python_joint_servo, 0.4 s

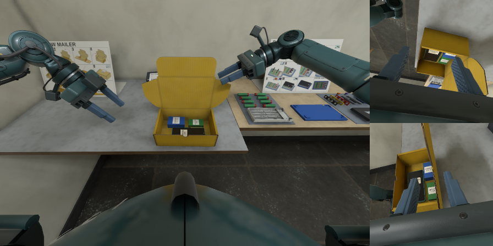R joints 91 47 -82 75 142 -71 -68, 550 -141 227, 0 86 -50, 100 0 1, 40. L joints 104 68 -94 107 -57 77 -53, 423 229 176, 0 -53 -85, 100 -1 0, 70. Torso joints 309. Base. Head 0 46. Camera 110 0 438, 70 0 -72, 0 -100 0
right.servo_j([1.585, 0.817, -1.435, 1.304, 2.481, -1.234, -1.188])
right.gripper.move(0.040)
left.servo_j([1.814, 1.195, -1.647, 1.866, -0.999, 1.340, -0.926])
left.gripper.move(0.070)
torso.move(0.309)
base.move(0.000, 0.000, 0.000)
head.move(-0.001, 0.801)

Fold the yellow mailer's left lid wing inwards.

right.servo_j([1.526, 0.761, -1.439, 1.360, 2.431, -1.109, -1.157])
left.servo_j([1.668, 0.923, -1.510, 1.364, -0.691, 1.321, -1.180])
left.gripper.move(0.060)
